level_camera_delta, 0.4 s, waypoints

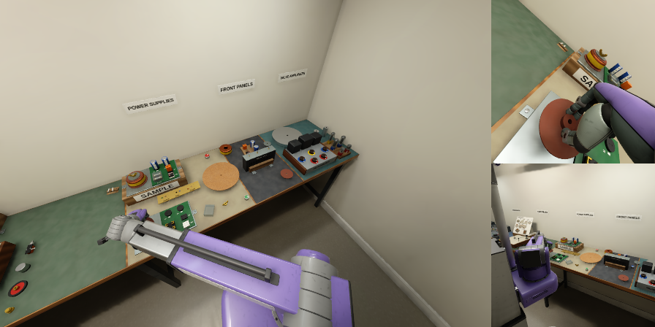R -490 758 328, 0 100 0, -46 0 89, 23, tips 15 26 122, 24 64 123, 6 64 123, -8 29 64, -17 31 57. Base. Camera 836, 0 72 70, 100 0 0

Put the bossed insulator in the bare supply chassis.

R499538500500500500485t501510498i499493499m500496499r500500499l500500501
